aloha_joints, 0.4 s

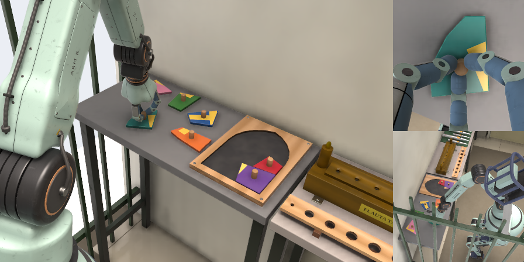R joints -22 20 118 -3 13 120, 439 202 32, 29 17 -94, -7 -98 -20, 10, tips 0 -10 147, 13 8 146, -12 7 146. Torso joints 193. Base. Camera -252 -459 678, 67 45 -60, 59 -80 6
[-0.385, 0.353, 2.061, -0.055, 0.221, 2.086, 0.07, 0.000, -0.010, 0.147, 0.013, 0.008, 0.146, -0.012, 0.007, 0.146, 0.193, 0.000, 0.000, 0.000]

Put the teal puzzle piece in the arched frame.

[-0.368, 0.296, 2.051, -0.044, 0.288, 2.085, 0.00, 0.000, -0.001, 0.142, 0.001, 0.001, 0.140, 0.000, 0.000, 0.140, 0.193, 0.000, 0.000, 0.000]
